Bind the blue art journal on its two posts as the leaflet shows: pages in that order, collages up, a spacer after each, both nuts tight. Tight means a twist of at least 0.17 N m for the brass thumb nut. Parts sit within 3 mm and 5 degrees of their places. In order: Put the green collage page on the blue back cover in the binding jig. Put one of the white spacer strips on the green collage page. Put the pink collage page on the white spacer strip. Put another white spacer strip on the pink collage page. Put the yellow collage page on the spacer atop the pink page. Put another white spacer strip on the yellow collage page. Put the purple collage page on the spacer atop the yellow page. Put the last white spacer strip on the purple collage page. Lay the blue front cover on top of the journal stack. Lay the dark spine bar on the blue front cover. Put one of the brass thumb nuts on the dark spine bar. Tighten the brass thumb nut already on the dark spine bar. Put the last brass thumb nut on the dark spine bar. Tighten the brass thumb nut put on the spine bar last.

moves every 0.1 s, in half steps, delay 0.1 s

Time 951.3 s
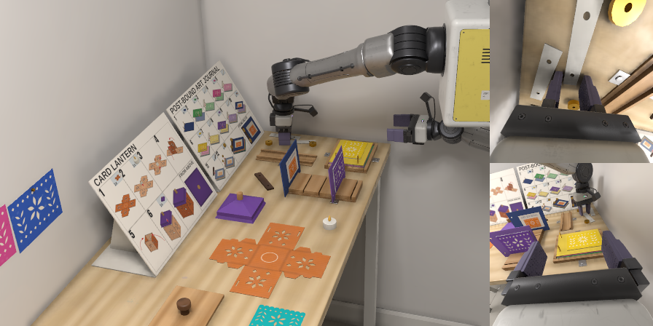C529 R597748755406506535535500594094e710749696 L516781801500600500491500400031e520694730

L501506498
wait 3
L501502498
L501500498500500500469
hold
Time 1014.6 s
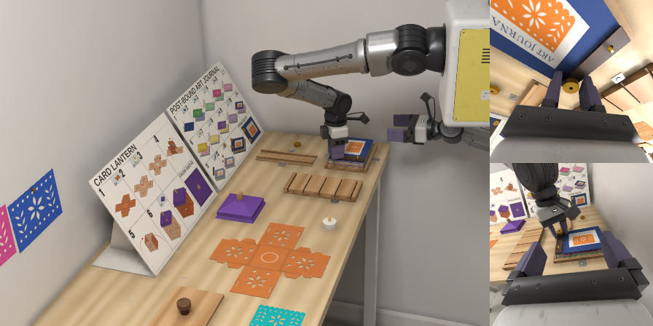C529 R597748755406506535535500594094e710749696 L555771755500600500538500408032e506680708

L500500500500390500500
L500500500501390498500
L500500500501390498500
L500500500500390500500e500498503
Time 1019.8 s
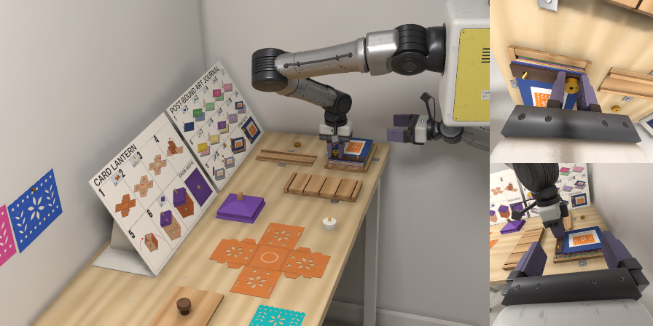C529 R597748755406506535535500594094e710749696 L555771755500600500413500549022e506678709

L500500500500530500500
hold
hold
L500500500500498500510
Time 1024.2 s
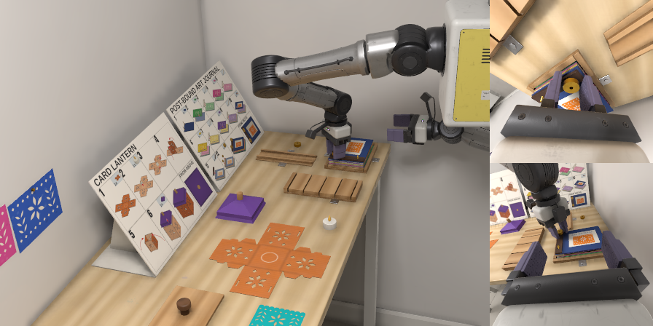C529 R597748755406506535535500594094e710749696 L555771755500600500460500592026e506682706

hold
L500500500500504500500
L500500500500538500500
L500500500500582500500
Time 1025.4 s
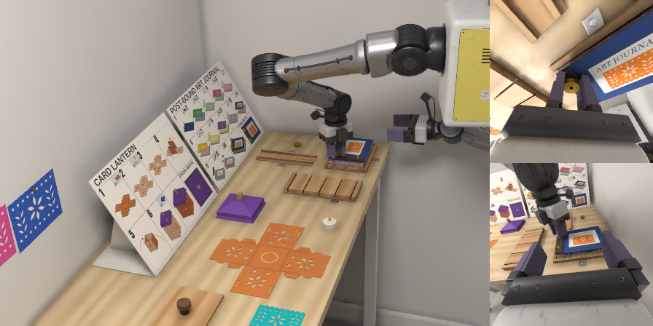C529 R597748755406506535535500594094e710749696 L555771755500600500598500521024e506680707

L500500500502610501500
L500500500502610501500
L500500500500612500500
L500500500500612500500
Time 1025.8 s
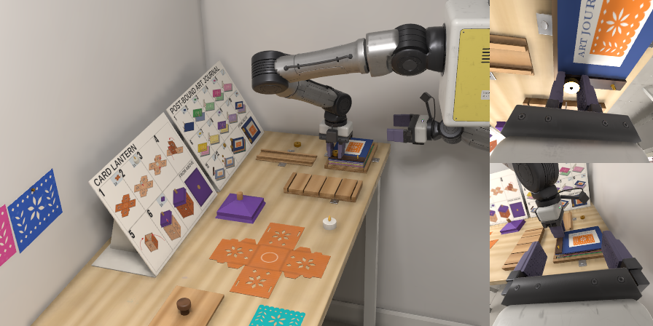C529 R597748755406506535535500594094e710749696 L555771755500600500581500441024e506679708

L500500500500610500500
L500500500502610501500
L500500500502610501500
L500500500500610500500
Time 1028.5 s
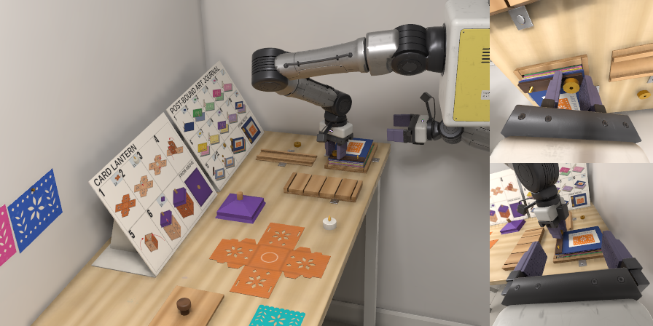C529 R597748755406506535535500594094e710749696 L555771755500600500419500558032e506678709

L502500501500396500500
L500500500500390500500e500498503
L500500500500390500500
L500498500500390500500
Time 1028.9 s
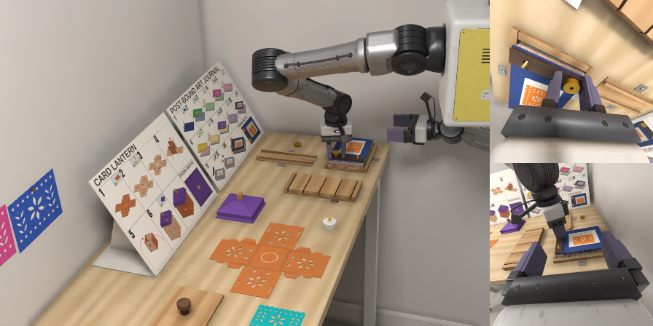C529 R597748755406506535535500594094e710749696 L555771755500600500402500482032e506678709

L501500498500390500500
L500500500500390500500
L500502500500390500500
L499500502500390500500
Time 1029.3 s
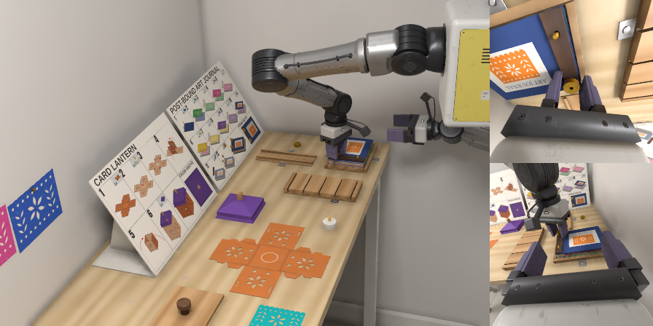C529 R597748755406506535535500594094e710749696 L555771755500600500448500415032e506679709

L500500500500390500500
L500500500500388500500
L500500500500388500500
L500500500500390500500
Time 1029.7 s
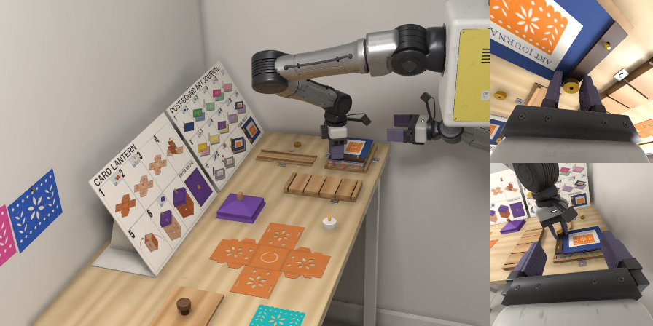C529 R597748755406506535535500594094e710749696 L555771755500600500529500404032e506680708

L500500500500390500500
L500500500500390500500
L500500500500390500500
L500500500500390500500
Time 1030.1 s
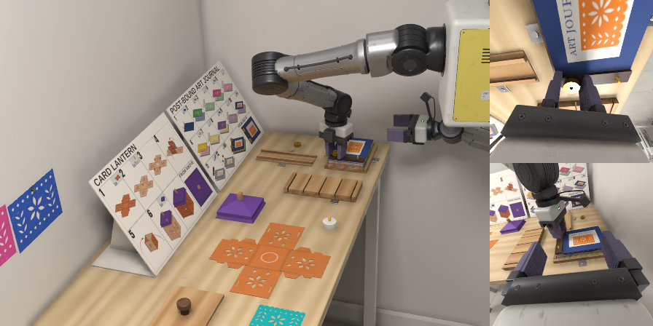C529 R597748755406506535535500594094e710749696 L555771755500600500590500457032e506680707

L500500500500390500500e500498503
L500500500500390500500
L500500500501388498500
L501500498501390498500
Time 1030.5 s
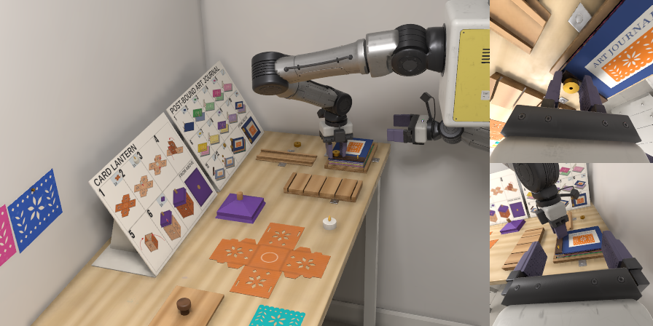C529 R597748755406506535535500594094e710749695 L555771755500600500592500538032e506680707

L500500500500390500500
L500500500500390500500
L500500500500390500500
L500500500500390500500
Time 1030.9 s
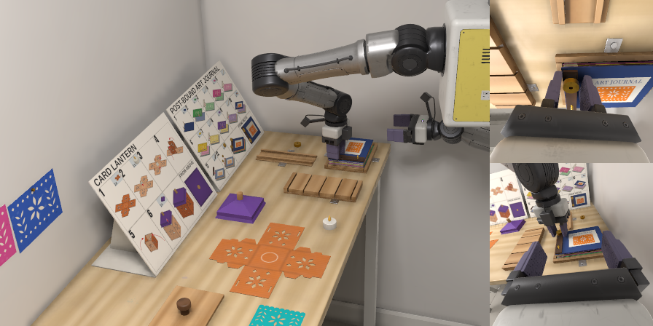C529 R597748755406506535535500594094e710749695 L555771755500600500534500594032e506681707

L500500500500390500500
L500500500500392500500
L500500500501426498500
hold
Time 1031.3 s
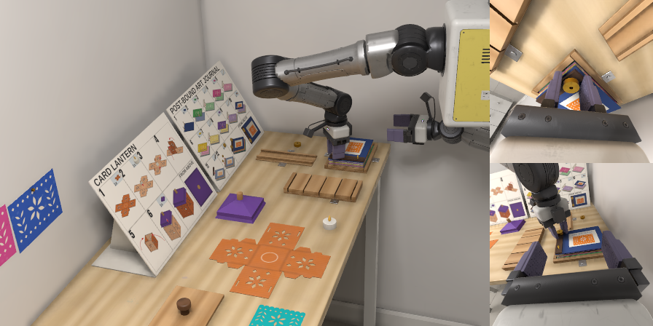C529 R597748755406506535535500594094e710749695 L555771755500600500463500593032e506682706

L500500500500496500500
L500500500500500500481
L500500500500500500500
hold
hold
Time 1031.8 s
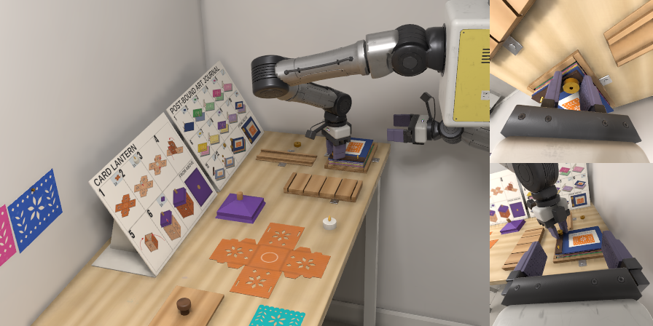C529 R597748755406506535535500594094e710749695 L555771755500600500461500592032e506682706

hold
hold
hold
hold
L502500501500502500500
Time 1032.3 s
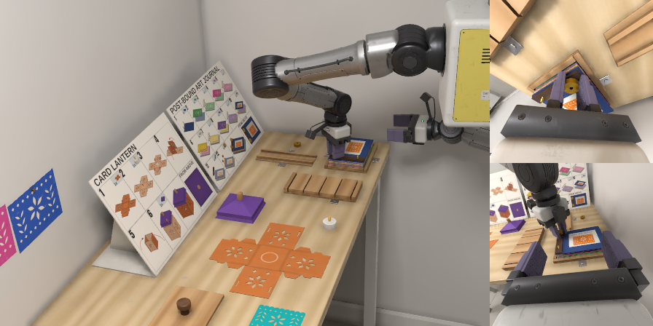C529 R597748755406506535535500594094e710749695 L555771755500600500461500592022e506682706

L502500501500538500500
L500500500500582500500
L500500500500604500500
L500500500500610500500
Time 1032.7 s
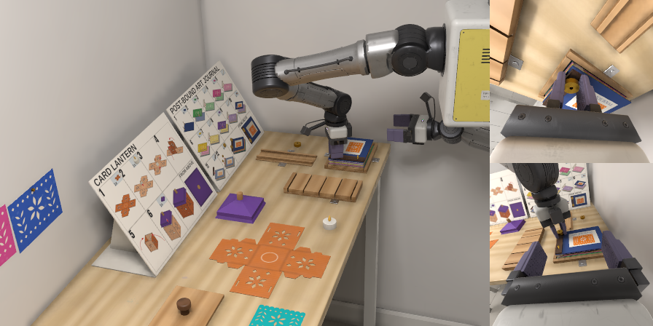C529 R597748755406506535535500594094e710749695 L555771755500600500510500599022e506682706

L500500500500610500500
L500500500500610500500
L500500500500610500500
L500500500500610500500
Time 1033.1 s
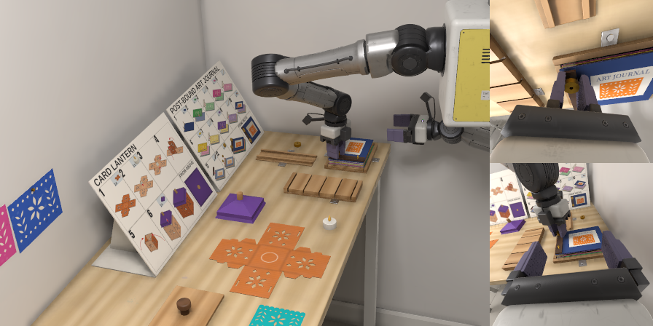C529 R597748755406506535535500594094e710749695 L555771755500600500581500559022e506681707

L500500500500612500500e499490507
L500500500502612501500
L500500500502610501500
L501500498500610500500
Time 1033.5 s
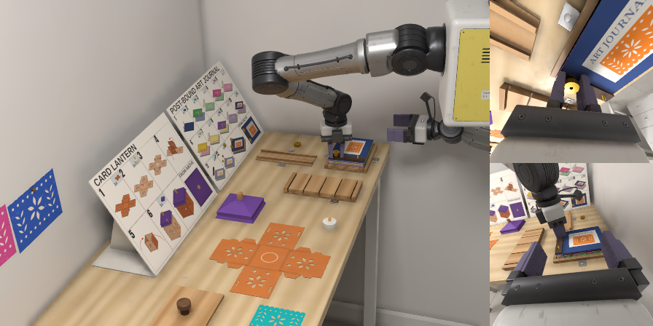C529 R597748755406506535535500594094e710749696 L555771755500600500598500479022e506680708

L500500500500610500500
L500500500500610500500
L500500500500610500500
L498500499500612500500
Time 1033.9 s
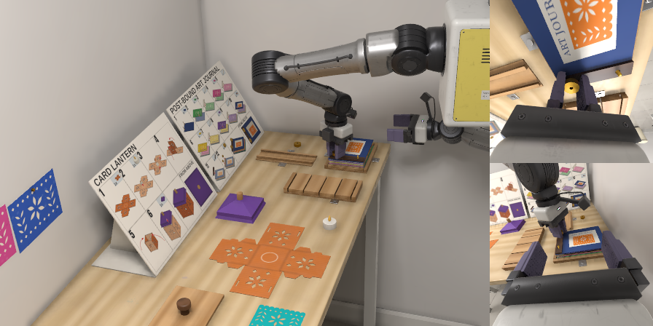C529 R597748755406506535535500594094e710749696 L555771755500600500550500414022e506679708

L498500499502610501500
L500500500502610501500
L500500500500612500500
L500500500500612500500
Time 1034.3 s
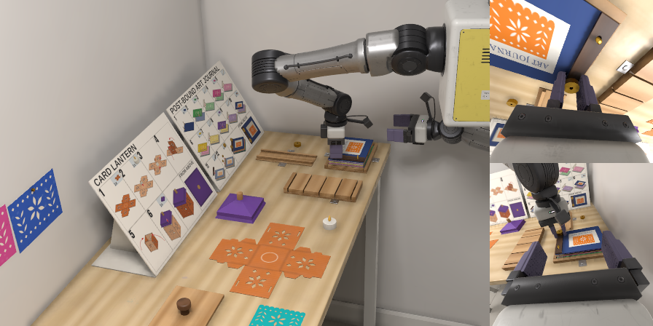C529 R597748755406506535535500594094e710749696 L555771755500600500470500405022e506679709

L500500500502610501500
L500500500502610501500
L500500500500610500500
L500500500500610500500
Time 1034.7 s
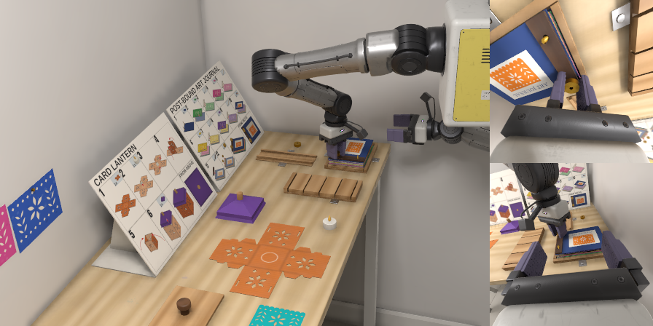C529 R597748755406506535535500594094e710749696 L555771755500600500409500459022e506679709

L500500500500612500500
L502500501500610500500
L502500501500610500500
L500500500500608500500
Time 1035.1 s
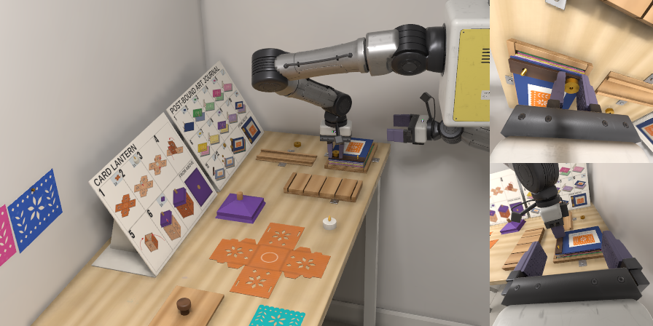C529 R597748755406506535535500594094e710749696 L555771755500600500408500540022e506678709

L500500500500574500500
hold
hold
L500500500500500500500
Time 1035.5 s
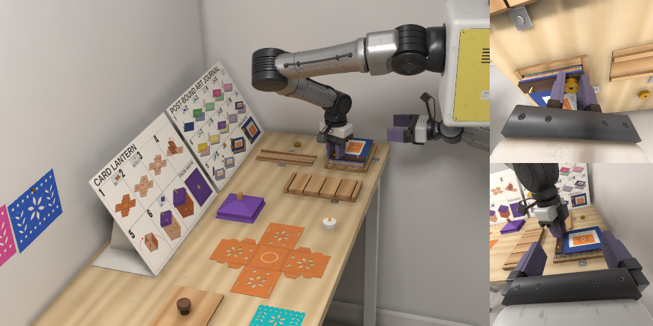C529 R597748755406506535535500594094e710749696 L555771755500600500426500567022e506678709

hold
L500500500500500500510
hold
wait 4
L500500500500498500500
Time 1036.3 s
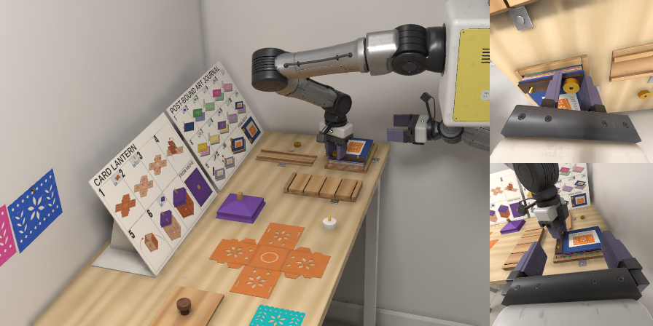C529 R597748755406506535535500594094e710749696 L555771755500600500426500567032e506678709

L500500500500462500500
L500500500500418500500
L500500500500396500500
L502500501500390500500
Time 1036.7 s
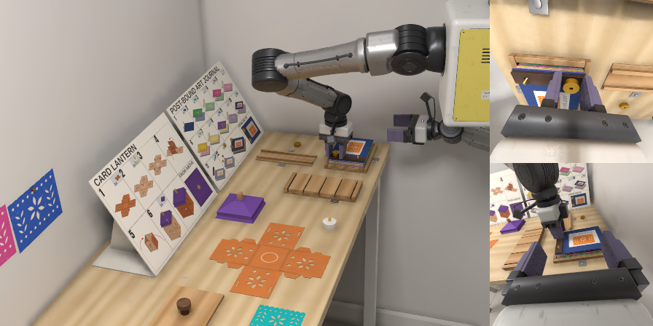C529 R597748755406506535535500594094e710749696 L555771755500600500403500523032e506679709

L500500500500390500500e500498503
L500500500500390500500
L499498502500388500500
L500500500500390500500
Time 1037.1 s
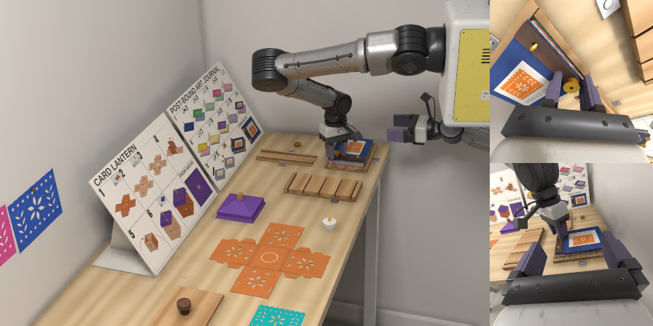C529 R597748755406506535535500594094e710749695 L555771755500600500418500443032e506679709

L500500500500390500500
L500500500500390500500
L500500500500390500500
L500500500500388500500
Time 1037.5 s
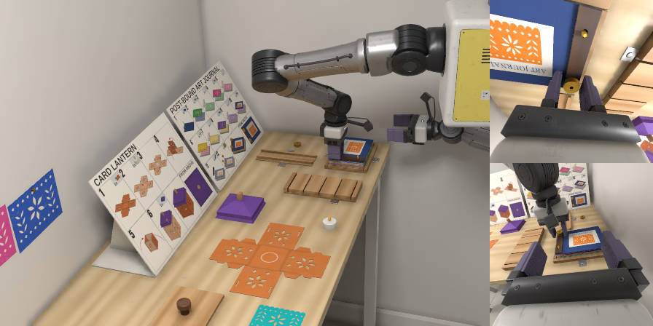C529 R597748755406506535535500594094e710749695 L555771755500600500487500401032e506679708

L500500500500390500500
L500500500500390500500
L500500500500390500500
L500500500500390500500
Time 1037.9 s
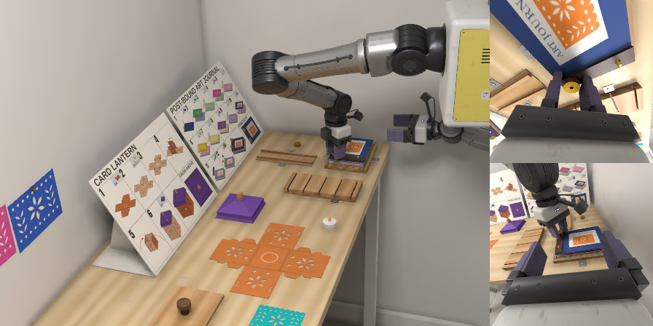C529 R597748755406506535535500594094e710749695 L555771755500600500565500424032e506680708

L500500500500390500500
L500500500500390500500
L500500500501390498500
L500500500501390498500e500496503
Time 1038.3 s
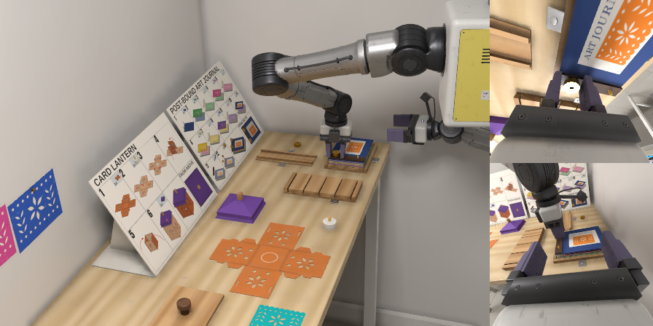C529 R597748755406506535535500594094e710749695 L555771755500600500600500497032e506681707

L500500500500388500500
L500500500500390500500
L501502498500390500500
L501500498500390500500
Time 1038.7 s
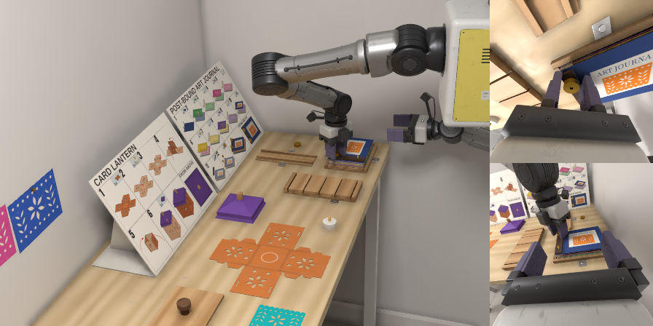C529 R597748755406506535535500594094e710749695 L555771755500600500569500572032e506681707

L500500500501390498500
L500500500501390498500
L500500500500388500500
L500500500498392499500
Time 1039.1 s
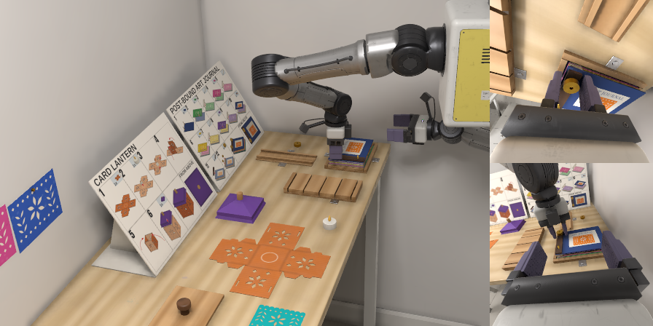C529 R597748755406506535535500594094e710749695 L555771755500600500492500600032e506682706

L500500500500428500500
L500500500500472500500
hold
L500500500500500500468
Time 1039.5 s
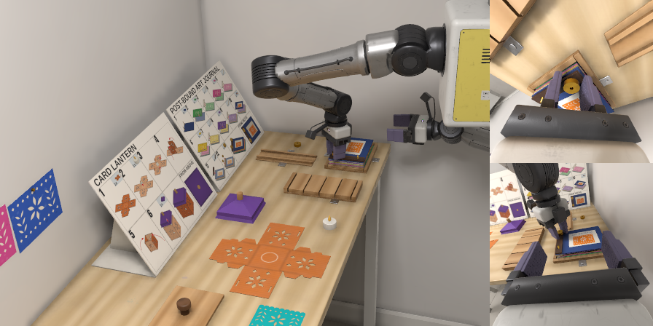C529 R597748755406506535535500594094e710749695 L555771755500600500460500592032e506682706

hold
L500500500
hold
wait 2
L500500500500504500500
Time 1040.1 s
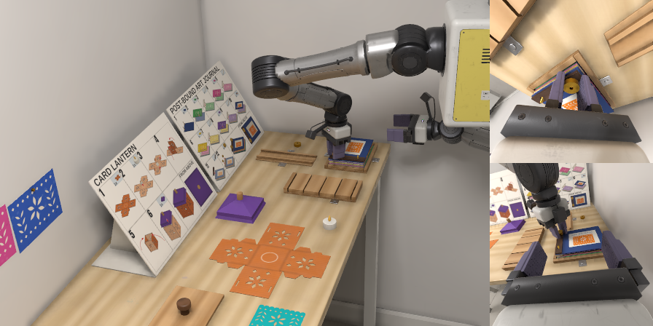C529 R597748755406506535535500594094e710749695 L555771755500600500461500592024e506682706

L500500500500536500500
L500500500500580500500
L500500500500602500500
L500500500500606500500
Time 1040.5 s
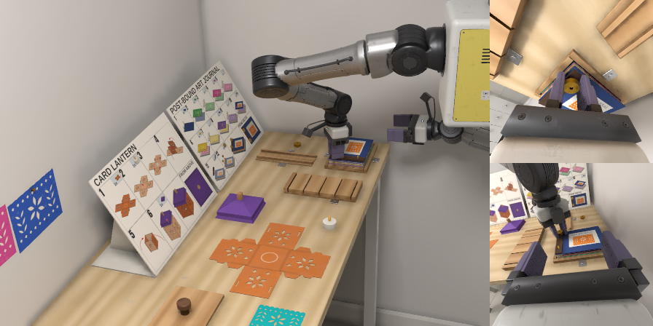C529 R597748755406506535535500594094e710749695 L555771755500600500499500600024e506682706

L500500500500608500500
L500500500500608500500
L500500500500608500500
L500500500500608500500
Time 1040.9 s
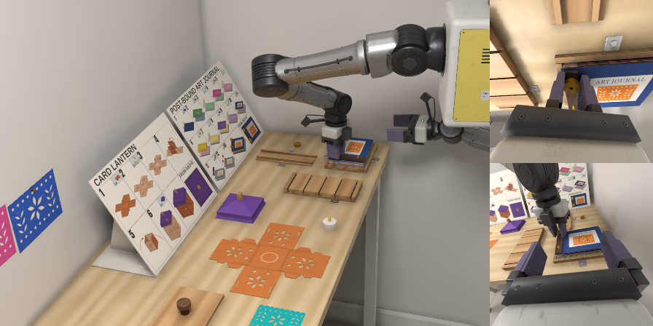C529 R597748755406506535535500594094e710749695 L555771755500600500572500569024e506681707

L500500500500608500500
L500500500500608500500
L500500500500608500500
L500500500500606500500
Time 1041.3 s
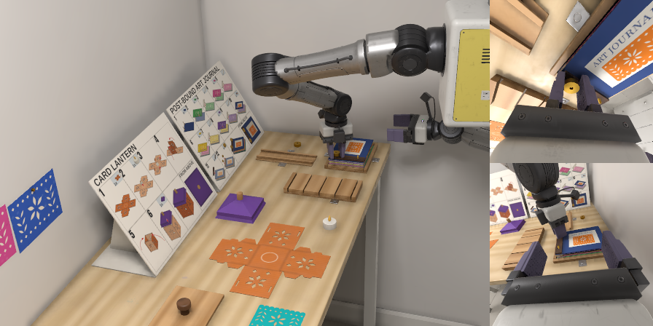C529 R597748755406506535535500594094e710749695 L555771755500600500600500495024e506681707

L500500500500608500500e501492508
L500500500500608500500
L500500500500608500500
L500500500500608500500
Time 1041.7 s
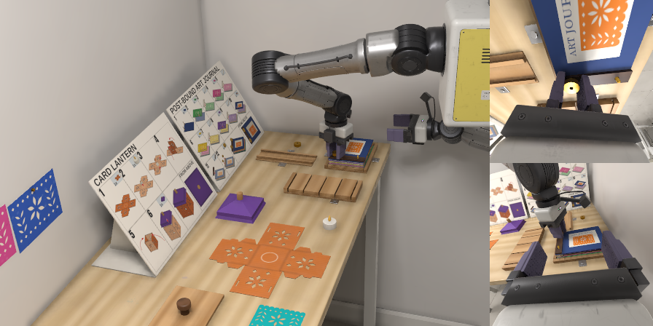C529 R597748755406506535535500594094e710749696 L555771755500600500565500424024e506680708

L500500500500608500500
L500500500500608500500
L500500500500606500500
L500500500500606500500
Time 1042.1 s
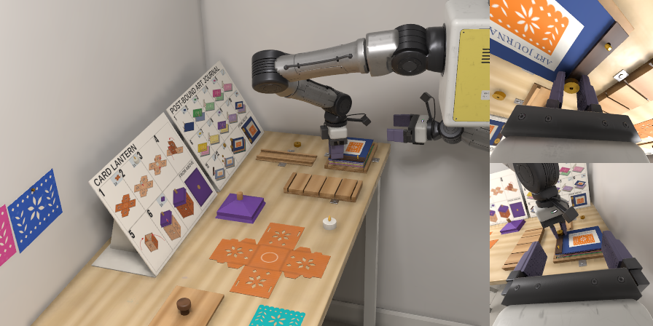C529 R597748755406506535535500594094e710749696 L555771755500600500489500401024e506679709

L500500500500608500500
L500500500500610500500
L500500500500610500500
L500500500500608500500
